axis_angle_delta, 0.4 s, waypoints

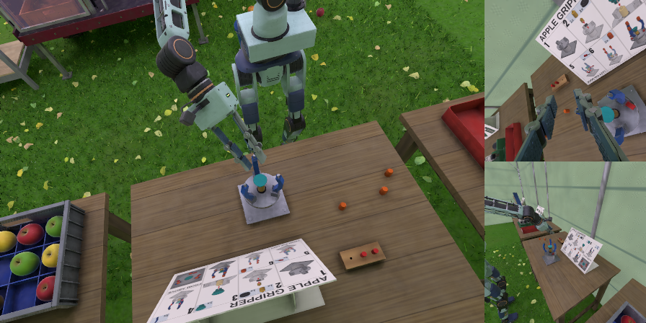R 635 -224 1180, 65 37 -66, -9 -83 -55, 33. Base. Camera 958 -258 1725, -51 2 -86, 23 96 -12

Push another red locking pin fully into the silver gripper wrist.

position: 2.6 3.0 0.0; rotation: 0.65 0.38 -0.66 17.7; gripper: 3.1
base: 0.0 0.0 0.0
